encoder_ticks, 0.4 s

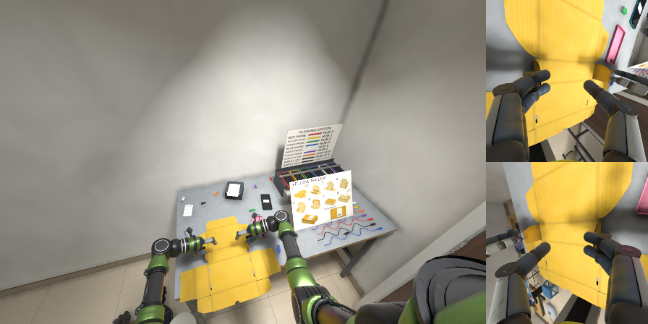R joints 10 15 68 74 -92 73, 584 -125 926, 18 55 -82, 4 -83 -55, 50, tips 0 -34 145, 12 33 146, -12 33 147. L joints 0 10 76 74 -77 79, 579 47 927, 23 -52 -82, 4 -84 54, 50, tips 0 34 145, 12 -33 146, -12 -33 147. Torso joints 755. Base. Head -13 37. Camera 120 -20 1775, 78 -18 -60, -22 -98 0
2167,2223,2826,2889,1004,2874,50,0,-34,145,12,33,146,-12,33,147,2051,2162,2914,2891,1168,2950,50,0,34,145,12,-33,146,-12,-33,147,755,0,0,2048,1902,2467

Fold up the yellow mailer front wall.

2103,2158,2971,2760,1039,2959,74,0,-46,145,12,45,146,-12,45,147,2079,2092,3003,2898,1039,2915,26,0,21,145,12,-21,146,-12,-20,147,755,0,0,2048,1902,2467
